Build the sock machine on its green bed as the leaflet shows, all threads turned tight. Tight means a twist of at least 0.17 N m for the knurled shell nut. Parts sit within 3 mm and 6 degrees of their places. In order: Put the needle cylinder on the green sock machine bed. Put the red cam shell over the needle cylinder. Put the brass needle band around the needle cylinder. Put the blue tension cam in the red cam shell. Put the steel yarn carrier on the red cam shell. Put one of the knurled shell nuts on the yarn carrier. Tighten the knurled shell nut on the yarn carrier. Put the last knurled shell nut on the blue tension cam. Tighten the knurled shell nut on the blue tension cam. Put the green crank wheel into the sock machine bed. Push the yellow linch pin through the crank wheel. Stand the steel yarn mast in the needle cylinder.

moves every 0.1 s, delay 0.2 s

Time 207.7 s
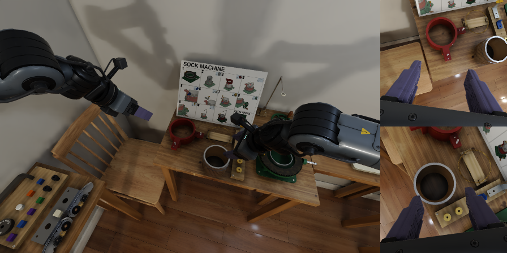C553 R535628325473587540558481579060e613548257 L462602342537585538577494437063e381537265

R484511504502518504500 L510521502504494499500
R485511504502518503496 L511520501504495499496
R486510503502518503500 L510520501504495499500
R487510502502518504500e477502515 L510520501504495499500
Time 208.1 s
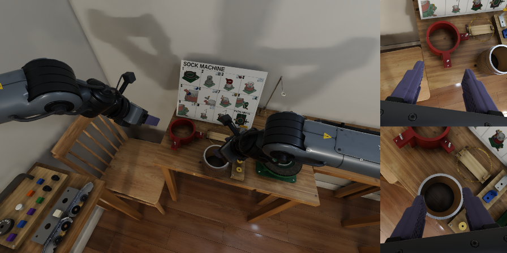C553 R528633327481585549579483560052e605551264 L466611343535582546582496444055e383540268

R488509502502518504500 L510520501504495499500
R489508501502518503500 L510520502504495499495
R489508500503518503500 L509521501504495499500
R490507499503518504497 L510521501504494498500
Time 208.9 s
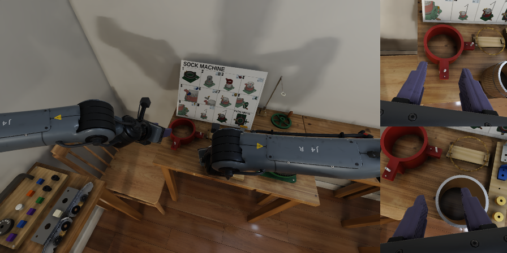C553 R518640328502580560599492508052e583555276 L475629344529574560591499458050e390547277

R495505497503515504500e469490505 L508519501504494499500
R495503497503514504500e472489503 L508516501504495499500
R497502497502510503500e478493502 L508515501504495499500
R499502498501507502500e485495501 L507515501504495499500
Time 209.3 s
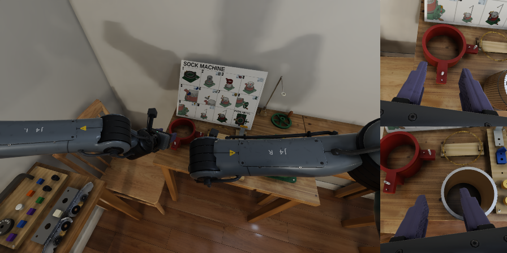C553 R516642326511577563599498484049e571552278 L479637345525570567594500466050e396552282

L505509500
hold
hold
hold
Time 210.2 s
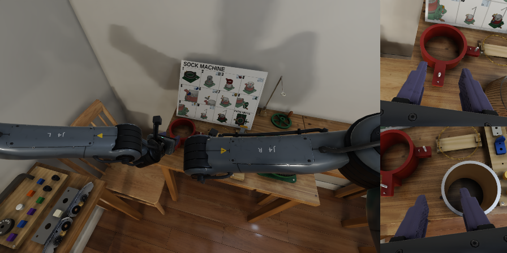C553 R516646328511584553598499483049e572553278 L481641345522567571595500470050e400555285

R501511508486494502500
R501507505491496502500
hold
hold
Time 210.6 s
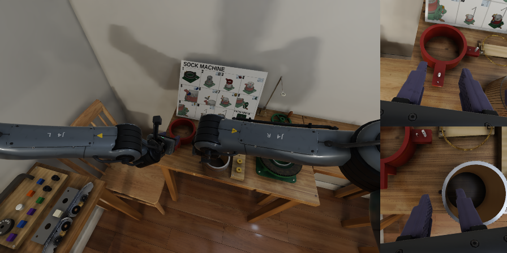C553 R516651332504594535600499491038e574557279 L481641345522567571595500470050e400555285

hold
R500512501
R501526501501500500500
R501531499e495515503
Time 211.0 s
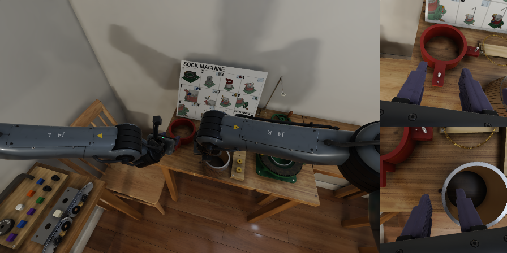C553 R516653332503594534600500492038e574558279 L481641345522567571595500470050e400555285

R500527499
R499516500
R500505500
hold
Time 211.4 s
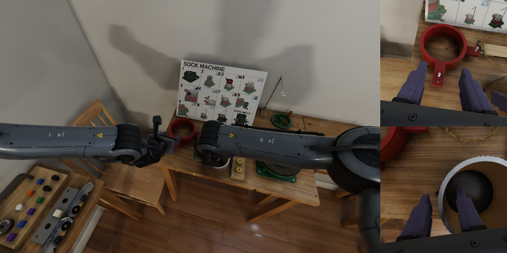C553 R516664332503594534600500492038e573564280 L481641345522567571595500470050e400555285

R501500500500500500462
R500500500
hold
hold
hold
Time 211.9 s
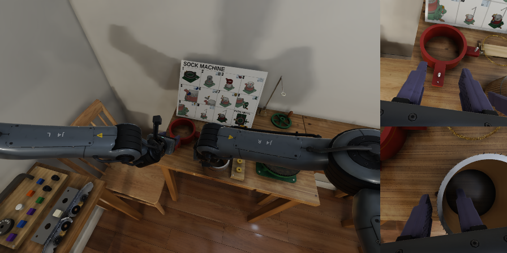C553 R516664332503594534600500492038e573564280 L481641345522567571595500470050e400555285

hold
hold
hold
hold
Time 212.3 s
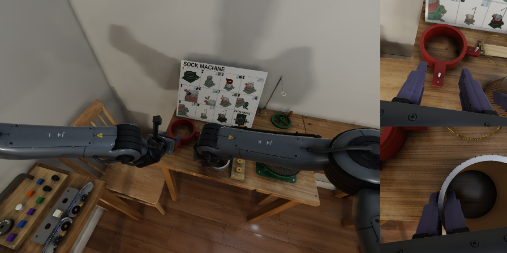C553 R516664332502594534600501492012e573564280 L481641345522567571595500470050e400555285

hold
R500490500
R502479500
R510469503500500498500
R519464503501500496500
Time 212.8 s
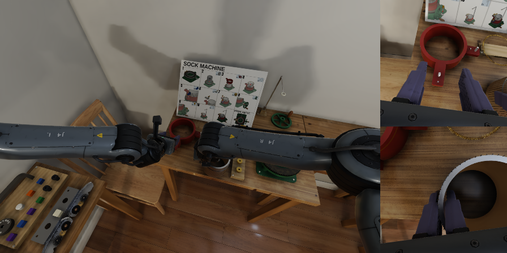C553 R517660332502594534600501492012e574562279 L481641345522567571595500470050e400555285

R532468504501500496500
R541475505500500497500
R547480505
R548482505e532486484
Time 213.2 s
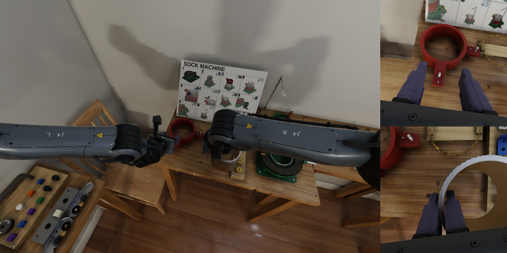C553 R529648333505594535600498492012e584554276 L481641345522567571595500470050e400555285

R548485504500500498500e530487483
R548486504e530491482
R548488504e530495481 L500500501
R549490503e529497480
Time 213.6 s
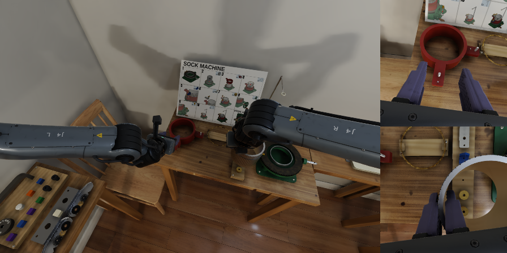C553 R551641335506593535600497492012e599549268 L481641345522567571595500470050e400555285

R549491503e528498479
R549493502e526499479
R547497501500501499500e523501480
R543501501500501500500e520503482
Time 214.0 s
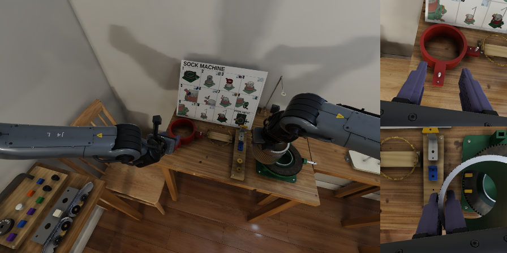C553 R572639336505594535600497492012e613549258 L481641345522567571595500470050e400555285

R532507501499500501500e514505488
R521512501e508506494
R511510501e504505497
R506506500500501499500e502502498
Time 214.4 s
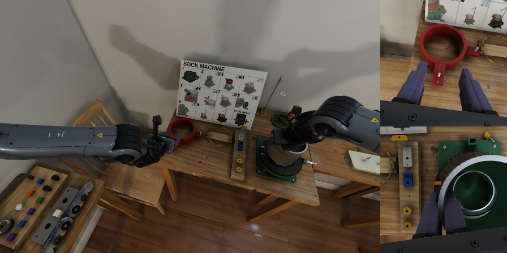C553 R587643336503594534600499492012e619552253 L481641345522567571595500470050e400555285

R503502500
hold
hold
hold
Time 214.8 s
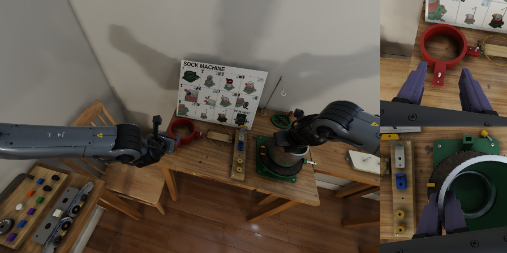C553 R588645336503594534600500491012e620553252 L481641345522567571595500470050e400555285

hold
hold
R501497501
hold
hold
R501498500
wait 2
R501501501500499500500
R500504501
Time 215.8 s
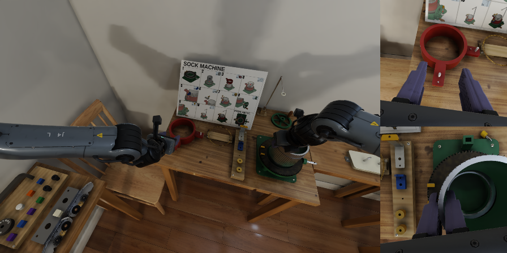C553 R589644337503594534600500491012e620553252 L481641345522567571595500470050e400555285

R500507500500500500500
R500508500
R501508500
R501506500
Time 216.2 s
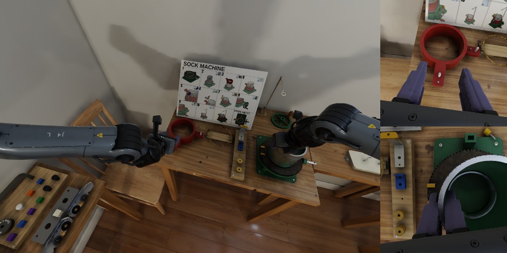C553 R588648337501594534600501492012e620555253 L481641345522567571595500470050e400555285

R501502500
hold
R501500500
hold
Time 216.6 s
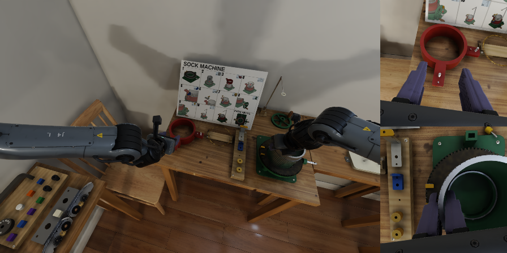C553 R589650337502594534600501492012e620556253 L481641345522567571595500470050e400555285

R501502500500500500522
hold
hold
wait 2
R499500500
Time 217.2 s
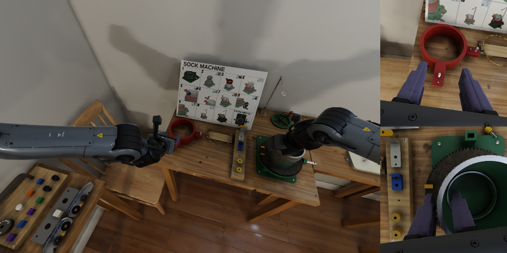C553 R589651337502594534600501492034e620556253 L481641345522567571595500470050e400555285

R499498500 L500500500
R500487500 L500502501
R500474500 L500504501
R499466501501498501500e502482492 L501505501
R495465503502494501503 L501505502
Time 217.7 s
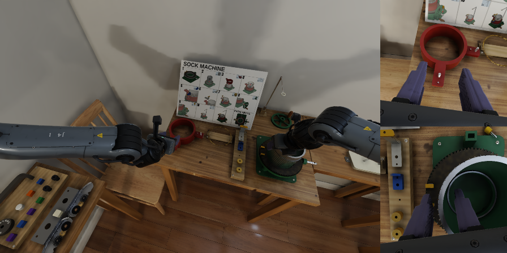C553 R589647337502594535600501492034e621554252 L481642345522567571595500470050e400555285

R486474507503489501500 L500505502
R476486511505485502505 L500505501
R469496514506484503500 L500505501
R467502515506484503500 L501505501
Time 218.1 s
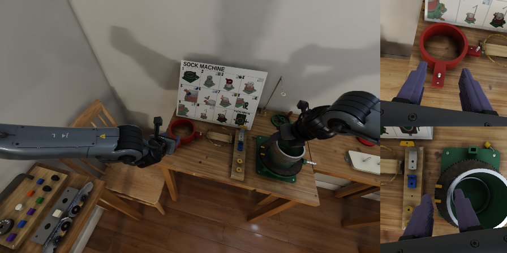C553 R584634339496592538600503505036e621549250 L481644346522567571595500470050e401557286

R466507516505484504500 L500505501
R465509515505484504505 L500505501
R464511515506483504500 L500505502
R465512515506484503500e488509514 L501505502
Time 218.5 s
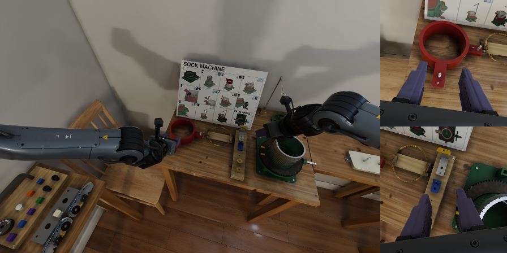C553 R569635346481588543595506529044e618553255 L481646346522567571595500470050e401558286

R466514514505484503500e486509515 L501505501
R466514514505484504504 L501504501
R466515513505484504500 L501504501
R467515512506484504500 L501505501
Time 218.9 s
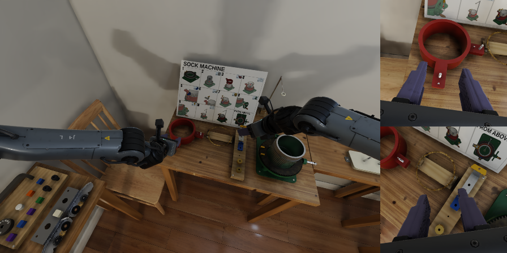C553 R554641352466584543584507553048e611558261 L482649347522567571595500470050e402559287

R468515512506484504500 L500505502
R468515512505484504500 L500504502500501499500
R468514512505484504500 L500504501
R469514511506484504503 L500505501500500500500e498508500
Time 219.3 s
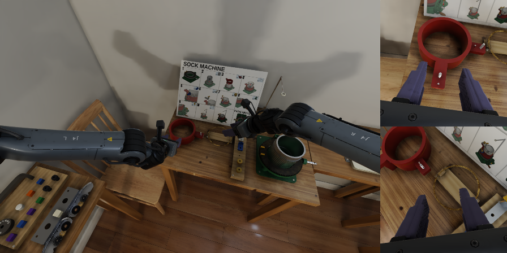C553 R539648358451578539568507573048e603565268 L482651348523567571595500469050e402561287

R470514510506483504500 L501505501e497511500
R471513510505483504500 L501504501e498510501
R471511510505484504500 L500504502
R474510508505486504500 L500504502
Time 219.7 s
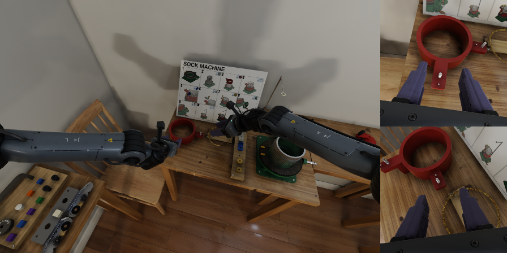C553 R525654363437571530547504588051e591574275 L482653348523567570595500469050e401565287

R485506505503492503500
hold
R501500500501500500500
hold
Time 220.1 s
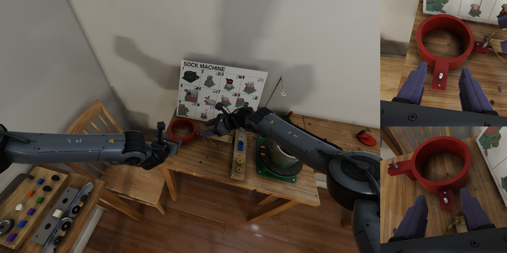C553 R516657366429567523531501595051e582580278 L482654349523567570595500469050e401565287

hold
hold
hold
R492518503499500499495 L502518508500500500496
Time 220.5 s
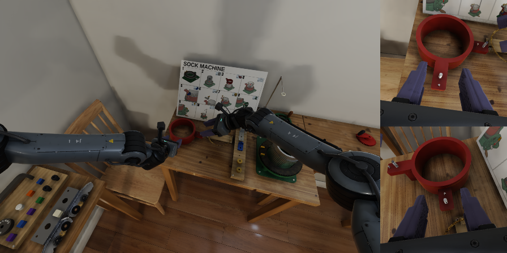C553 R516657366429567523531500595051e583579277 L482654349523567570595500469050e401565287

R484534506 L504533515
R482533504 L503532514
R488522503 L503522511501501500500
R495512502500501500500 L503511506
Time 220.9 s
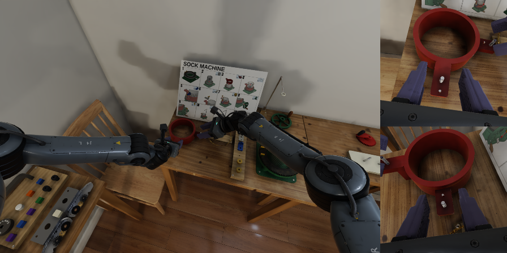C553 R511668367429567522531501595046e572588278 L483664353523567570595500469050e406572289

R498504501 L501503501500500500500
hold
R499499500500500500460 L500500501500500500460
R500499500500500500460 L500500501500500500460
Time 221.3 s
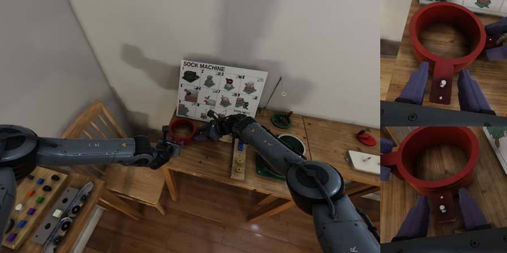C553 R510671368430567523531501595046e569592278 L484667355523567571595500469046e407574289

R500500500500500500460 L500500500500500500468
hold
R500500500500500500461
hold
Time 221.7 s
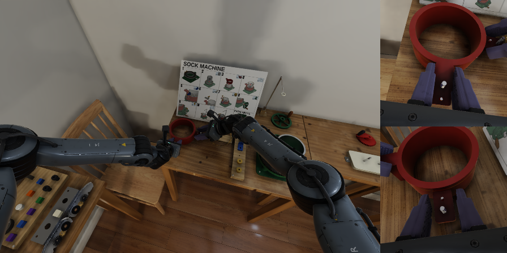C553 R509671368430567523531501595028e569591278 L484667355523567571595500469028e407574289

hold
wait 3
R500486500 L499486500
R500472499500502500500 L499472500500502500500
R500465498501507500500 L496465503501507500500
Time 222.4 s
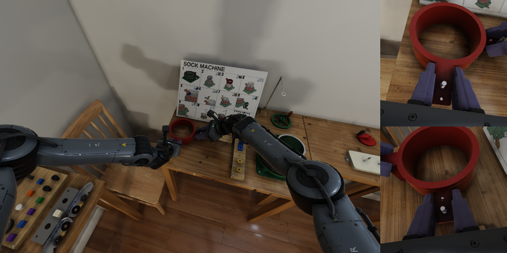C553 R509669367430568522531501595028e570589279 L484665355523567570595500469028e407572289

R499469493501512500500 L493468502501512500500e473485488
R497476489501513501500 L492475499501513500500e472491486
R497482490501512501500 L493480500501512500500
R498483491501512501500 L494482502501513499500
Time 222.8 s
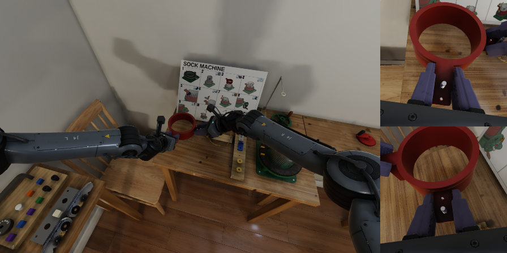C553 R508657364434568533546501589028e585577277 L481653355533568566589500455028e397566285

R496483491501514500500 L493482503501514499500
R494482489501515500500e514487494 L492482503501515499500
R494482489501516501500e510487496 L492481504500516499500e484497489
R493482489501516501500 L492481505501517499500e485503490
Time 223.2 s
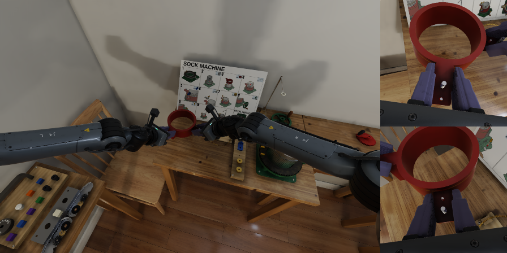C553 R506650359443568546564501577028e592572275 L478646356547567557577500437028e389562280

R492482490501516500500 L492482505501516499500
R492482490501516500500 L493482506501516499500
R492482491501516500500 L494482507501516499500
R491483491501516500500 L494482507501516499500
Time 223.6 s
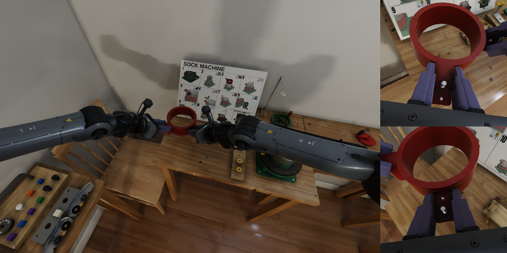C553 R502641353459568561583500555028e592567274 L474638358562567541555500417028e385562277

R490483492501516500500 L494482507501516500500
R490483493501516500500 L495482508500516500500
R491482493500516500500 L497482508500516500500
R490482494501516500500 L497483508500516500500
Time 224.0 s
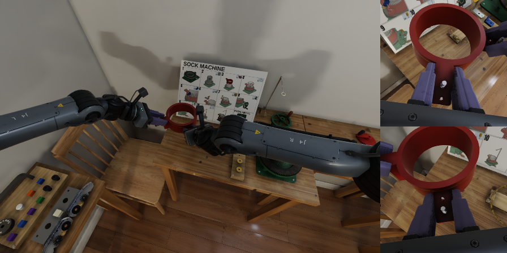C553 R498635349474568569594501535028e584564277 L472631361570567526535500406028e388559279

R490484495501515499500 L497484508501515500500
R494490497501509499500 L498490505501508500500
R499496500
L500500501500500500500
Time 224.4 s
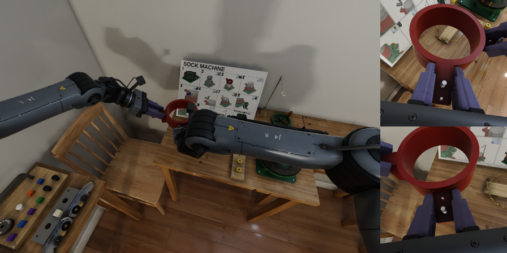C553 R494629347489568573599501514028e573562280 L471625364574566511514500401028e395556282

L499499501
hold
B500499499
B499493491
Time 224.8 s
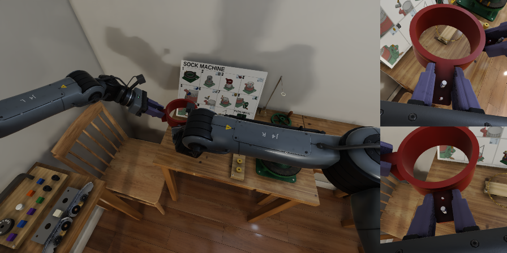C553 R494629347489568573599501514028e573562280 L471625364574566511514500401028e395556282

B497481477
B494468461
B491457447
B489451438
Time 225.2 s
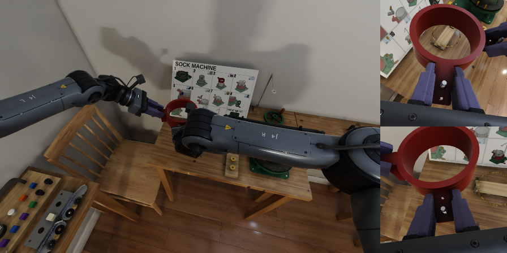C553 R494629347489568573599501514028e573562280 L471625364574566511514500401028e395556282

B488447434
B488446434
B489449437
B490457445
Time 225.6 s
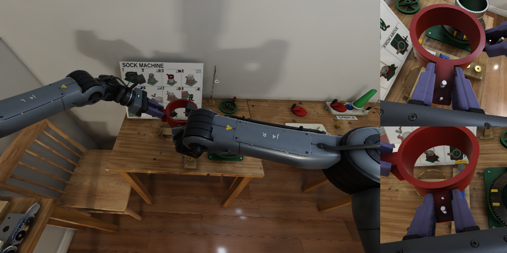C553 R495629347489568573599501514028e573562280 L472625364574566510514500401028e395556283

B493467457
B496478472
R497498501 B498491488
R498498501501500499500
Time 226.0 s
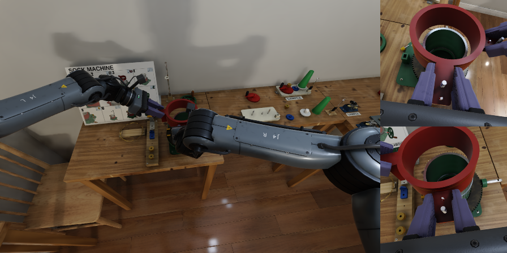C553 R495629347489568573599501514028e573562280 L472625364574566510514499401028e395556283

hold
hold
hold
R501499500
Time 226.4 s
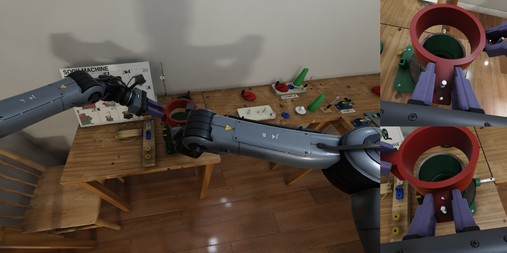C553 R494629347489568573599501514028e573562280 L471625364574566511514500401028e395556282

hold
hold
hold
R497504500 L496504500501499500500
R494511500 L493510500
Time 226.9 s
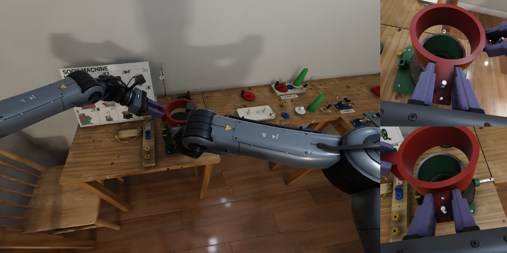C553 R494629347489568573599501514028e573562280 L471625364574566511514500401028e395556282

R495519500500500499500 L494518500
R498524501 L498523501
R501526500 L500526500
R500526500 L500526500
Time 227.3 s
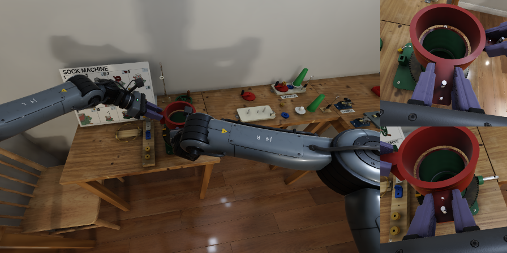C553 R492635347488568573599501515028e571567280 L469631364574566511515500401028e394560283

R500525500 L500524500
R500522501 L500521501
R500520501 L500519501
R500518501 L500518501
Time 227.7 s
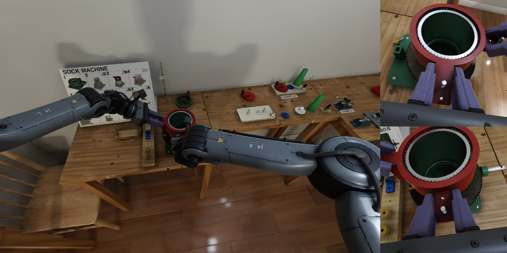C553 R492647347488567573599501515028e570573281 L469643363574566511515500401028e396567284

R501515500 L500514500
R501510501 L500510500
R501505501 L500504501
hold
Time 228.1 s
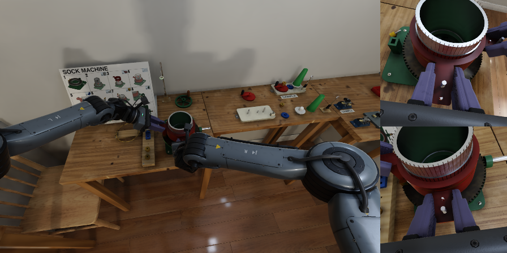C553 R492655347488568573599501515028e569576281 L469651363574566511515500401028e397571285

R500501500
hold
R500502500499500501514 L500501500499500501514
hold
hold
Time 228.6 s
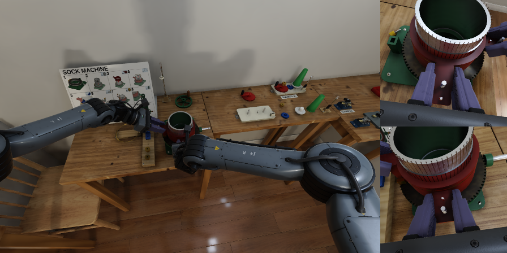C553 R493655347489567573599500515028e569577281 L469651364574566511515500401028e397571285

hold
hold
hold
R500497499 L498498500
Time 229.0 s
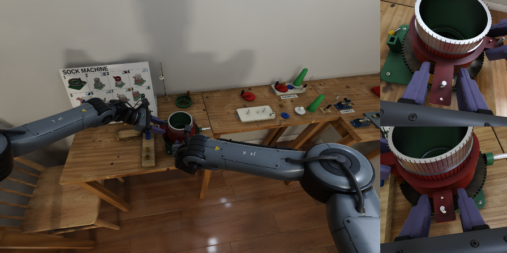C553 R493656347489568573599500515042e569577280 L470652364574566511515500401042e398571285

R501487494 L493488499
R504477489 L486478498500499500497
R514473486498502501500 L478480498500494500500
R527473485497505502500e524483495 L470490498500488500500
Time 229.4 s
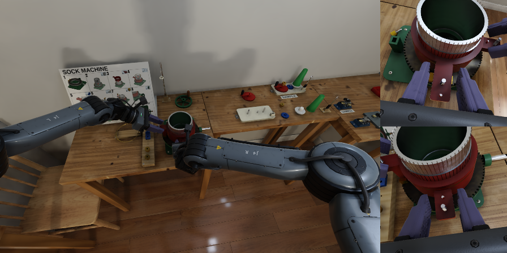C553 R493650344489568573599501515042e571574280 L466646363574566512516500401042e395568284

R540479490497506502500 L465503498499485500500
R548486495497507501500 L462515498499485500500
R552490498498508500500 L463521498500485500493
R552492499499508499500 L463523498500484500491
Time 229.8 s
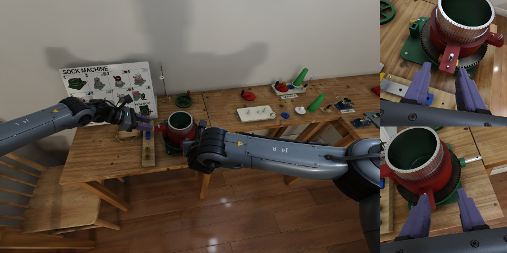C553 R509641340493570571600504507042e585568277 L451647362570567526536499407039e382567275

R552494500500508499500 L464522498500484500500
R552494501500508499500e531493484 L466520499500484501500e485507483
R552494500500508499500e531492481 L469517500500483501500e486504486
R548494500500507499500 L474515500501485500500
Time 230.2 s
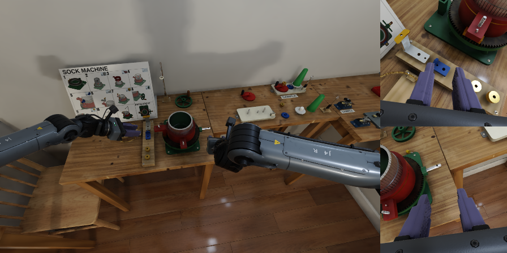C553 R533638340502571570600503494042e600566270 L435656362561567542558500418030e374572267

R530497499 L484509499501491500500
R509499500500501500500 L495503500500497500500
hold
hold
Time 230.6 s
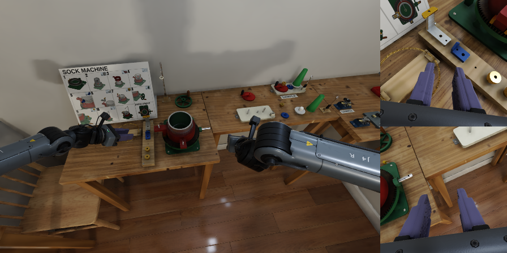C553 R546636339507571570599502488042e608565265 L428661362554567551569500428030e370574264

hold
hold
L500499500
R499500500
hold
